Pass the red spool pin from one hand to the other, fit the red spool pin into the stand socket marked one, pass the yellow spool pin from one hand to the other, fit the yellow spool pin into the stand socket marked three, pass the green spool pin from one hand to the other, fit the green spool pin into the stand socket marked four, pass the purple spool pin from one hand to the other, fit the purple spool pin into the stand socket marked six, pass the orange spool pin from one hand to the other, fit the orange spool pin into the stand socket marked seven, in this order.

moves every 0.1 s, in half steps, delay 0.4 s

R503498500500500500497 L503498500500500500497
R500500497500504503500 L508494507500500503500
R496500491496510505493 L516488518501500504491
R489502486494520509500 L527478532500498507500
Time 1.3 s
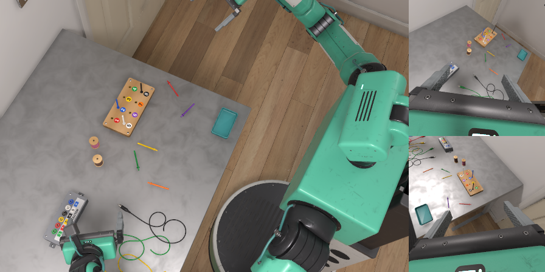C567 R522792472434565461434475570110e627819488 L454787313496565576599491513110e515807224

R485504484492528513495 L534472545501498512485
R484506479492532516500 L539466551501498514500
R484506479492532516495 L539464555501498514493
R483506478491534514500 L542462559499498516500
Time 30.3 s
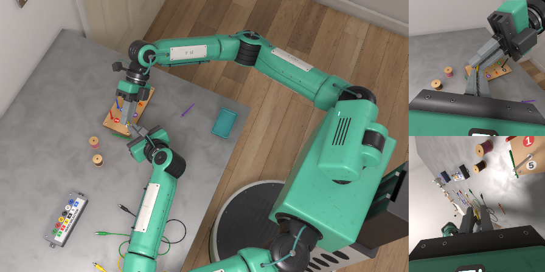C567 R466824393477559422548576544015e562822464 L470823391447549569581503559004e482798261

hold
hold
hold
hold
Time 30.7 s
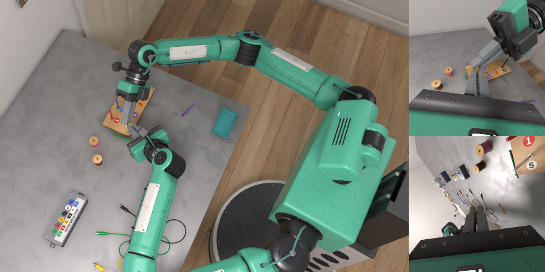C567 R466824393477559422548576544004e562822464 L470823391447549569581503559004e482798261

L503498500500500500518
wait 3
L504494499
L508488497
L513482488500502500500
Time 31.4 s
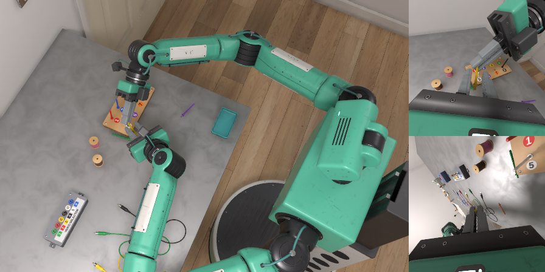C567 R466824393478559422548576544003e562822464 L470823391447549569581503559022e482798261

L522478479497504500500e508484477
R506494508501498502500 L529490468496508498504e513488468
R508484524504498505500 L535510461496512498500e518500451
R507484535510498510500 L537530457496514495503e522512443
R502492539517494520500 L536538458495516496500e523516445
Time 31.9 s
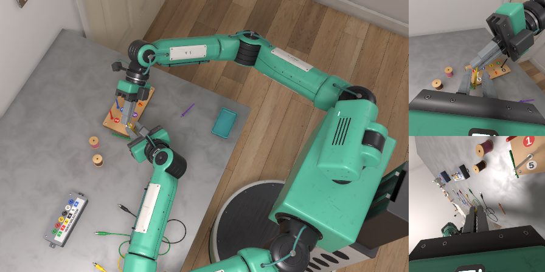C567 R466824393478559422548576544003e562822464 L471821390448549570581503559022e482797260

R499500538524492525500 L527544462495518496504e525518446
R496504538526492528500 L516552465494520495500e527514452
R495506534526492528500 L501554472494522495504e525510456
R494506532525490529500 L484552479494522495500
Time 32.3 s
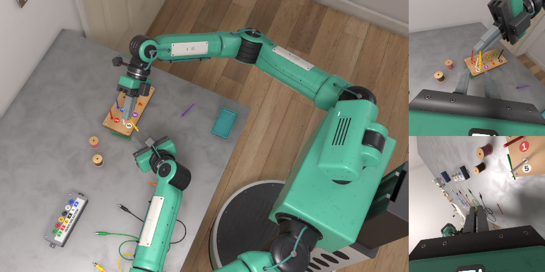C567 R466822397476561424545576547003e563820466 L477823382454552572585503552029e486797251

R494504532525490529500 L473552488494520495503
R494508532526492528500 L471554495495518496500
R494504535526492528500 L474552502498514497500
R494502532526492528500 L483548508498508497500
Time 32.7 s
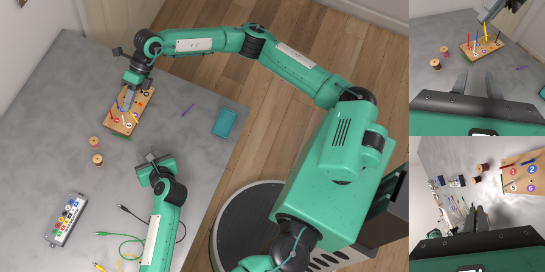C567 R465823404468568434527573562003e566818469 L480833374466556576592502540037e492800240

R496502531526492531500 L492540509497504500500
R496502531526492531500 L499528508
R496502531525490529500 L502516506500500500500
R494502532526490528500
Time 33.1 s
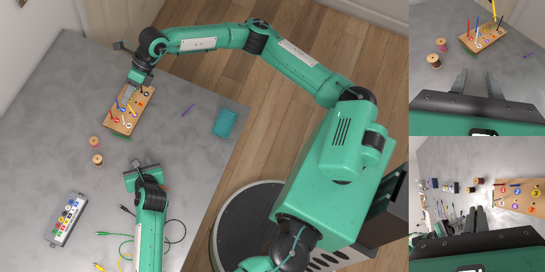C567 R463824411458571444508564576003e569817473 L474844373478559577596500528040e493802238

R493502530526492528500
R494502532526492528500
R496502531525492529500 L503498500
R494502532525492529500
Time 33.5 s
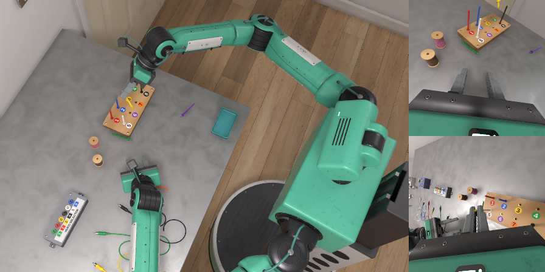C567 R462825416447571453493551586003e573817476 L473851374479560577597500526040e492804240

R494504532525492529500
R494506532526490528500
R495526529524492525500
R497558522517494520500
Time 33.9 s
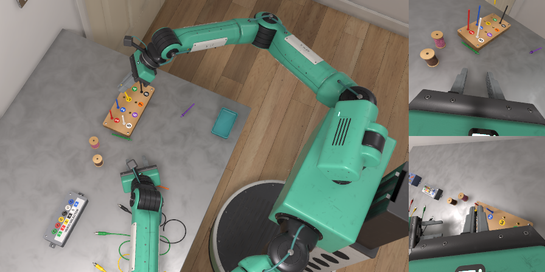C567 R460826424434566463477529593003e577818480 L473852374479560577597500526040e492804240

R499574516510496513500
R502566506505498506500
R503542500
hold
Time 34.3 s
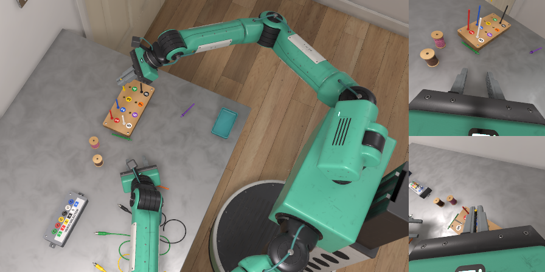C567 R458827429425559469468509594003e582821483 L473852374479560577597500526040e492804240

R503502500
R503498500
hold
R502500499
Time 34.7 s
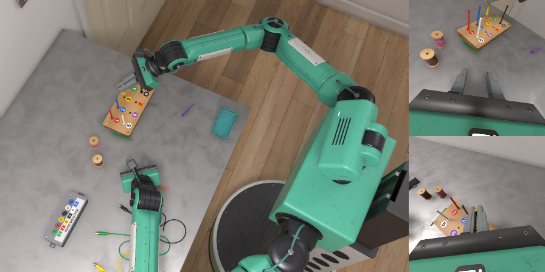C567 R457842432421555471466500594003e585829483 L473852374479560577597500526040e492804240

R500502497
R500504497
R502506499
R503506500
R503504500
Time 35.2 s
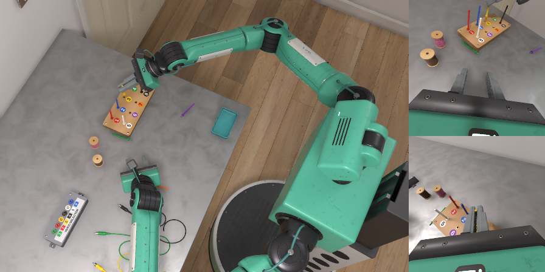C567 R457843432421555471466500594003e585829483 L473852374479560577597500526040e492804240

R503504500
R503504500
R503506500
R503508500
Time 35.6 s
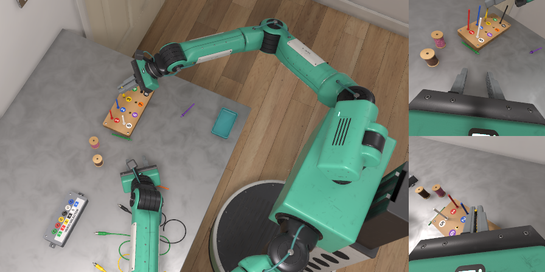C567 R457844432422555471466500594003e585830482 L473852374479560577597500526040e492804240

hold
hold
R503504500
hold
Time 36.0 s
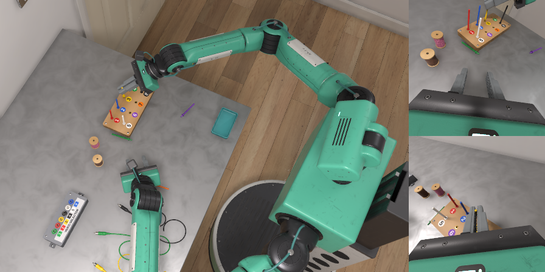C567 R457845431421555471466500594003e585830482 L473852374479560577597500526040e492804240

hold
R503512500
R503520500
hold
R500512500
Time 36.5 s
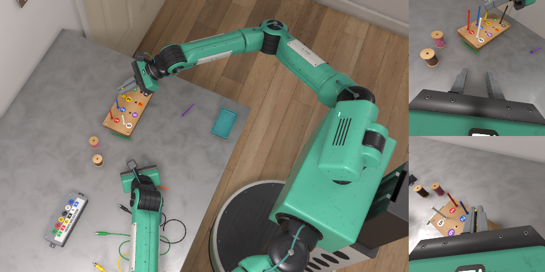C567 R457846431421554471466500594003e586831482 L473852374479560577597500526040e492804240

hold
hold
R501500502500500500500
hold
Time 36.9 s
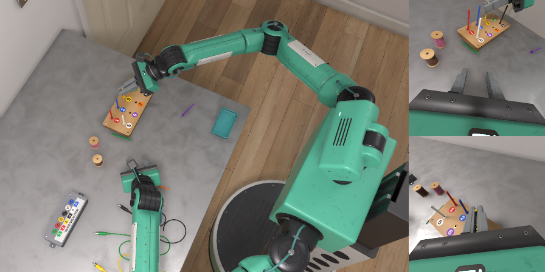C567 R457847432421554471465500594003e586832482 L473851374479560577597500526040e492804240

hold
hold
R503498500500500500500
hold
hold
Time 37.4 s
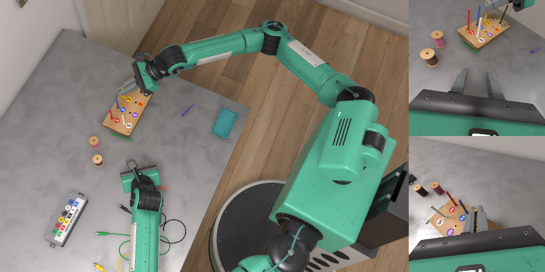C567 R457847432421554471465500594003e586832482 L473852374479560577597500526040e492804240

hold
R503498500500500500510
hold
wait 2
R504494499 L503496500
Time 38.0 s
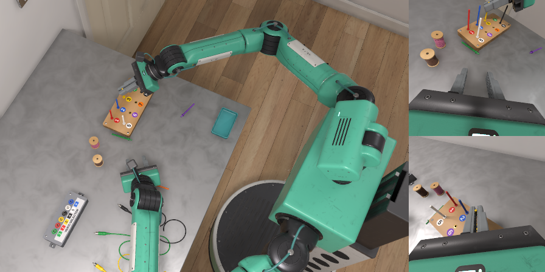C567 R457847432421554471465500594007e586832482 L473852374479560577597500526040e492804240

R508486501502500499500 L501492504495494496500
R514470505499500498500 L500488510491486492497
R522442509493502500500 L499480518486478488500
R530422510484502502503 L500476523484472485500
R533416510474502502500 L500474523481470484500
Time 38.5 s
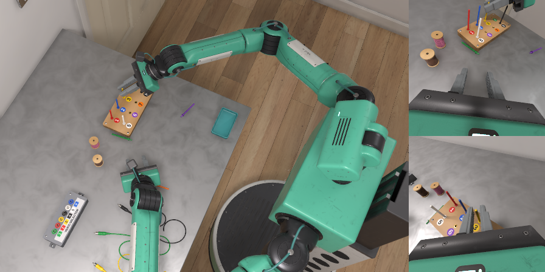C567 R457847432421554471465501594013e586832482 L473851374479560577597500526040e492804240

R530426510468502501505 L500476523481470484496
R526436508466502501500 L500478523481470484500
R526440508464502499500 L500482520481470482500e476466568
R526442508465502497500 L500484520481470482500
